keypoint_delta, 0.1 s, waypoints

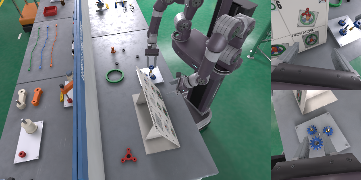R 77 893 947, -5 75 -66, -100 -1 6, 40. L 178 862 704, -66 71 25, 34 -1 94, 94. Base. Camera 974, -3 77 63, 100 4 0

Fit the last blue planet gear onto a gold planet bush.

R498508500461500502540500497 L499500499502501501501500502 B500500500
